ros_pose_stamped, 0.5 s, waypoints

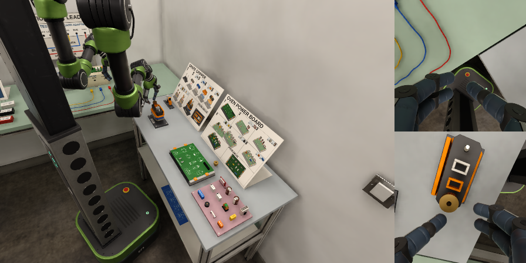R 422 90 137, -5 -1 -100, -99 -12 5, 35, tips 0 -27 146, 12 25 146, -12 25 147. L 346 388 191, 0 0 -100, 55 -83 0, 16, tips 0 17 146, 12 -16 147, -12 -16 147. Base. Camera -244 -850 847, 59 49 -64, 68 -73 7
right_pose: {position: {x: 0.4223, y: 0.0901, z: 0.1370}, orientation: {x: 0.748, y: -0.663, z: -0.017, w: 0.021}}
right_gripper: {position: 0.0351}
right_thumb: {thumb_x: 0.0000, thumb_y: -0.0267, thumb_z: 0.1455}
right_index: {index_x: 0.0115, index_y: 0.0254, index_z: 0.1464}
right_middle: {middle_x: -0.0115, middle_y: 0.0255, middle_z: 0.1466}
left_pose: {position: {x: 0.3457, y: 0.3880, z: 0.1914}, orientation: {x: 0.958, y: 0.288, z: -0.001, w: 0.001}}
left_gripper: {position: 0.0157}
left_thumb: {thumb_x: 0.0000, thumb_y: 0.0169, thumb_z: 0.1459}
left_index: {index_x: 0.0115, index_y: -0.0157, index_z: 0.1467}
left_middle: {middle_x: -0.0115, middle_y: -0.0162, middle_z: 0.1466}
base: {forward: 0.0000, left: 0.0000, turn_left: 0.000}

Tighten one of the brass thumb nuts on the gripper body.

right_pose: {position: {x: 0.4376, y: 0.0708, z: 0.1316}, orientation: {x: 0.749, y: -0.662, z: -0.018, w: 0.019}}
right_gripper: {position: 0.0203}
right_thumb: {thumb_x: 0.0000, thumb_y: -0.0181, thumb_z: 0.1452}
right_index: {index_x: 0.0115, index_y: 0.0193, index_z: 0.1463}
right_middle: {middle_x: -0.0115, middle_y: 0.0183, middle_z: 0.1465}
left_pose: {position: {x: 0.3457, y: 0.3874, z: 0.1918}, orientation: {x: 0.958, y: 0.286, z: 0.001, w: 0.000}}
left_gripper: {position: 0.0156}
left_thumb: {thumb_x: 0.0000, thumb_y: 0.0168, thumb_z: 0.1459}
left_index: {index_x: 0.0115, index_y: -0.0155, index_z: 0.1463}
left_middle: {middle_x: -0.0115, middle_y: -0.0161, middle_z: 0.1462}
base: {forward: -0.0001, left: 0.0003, turn_left: 0.000}
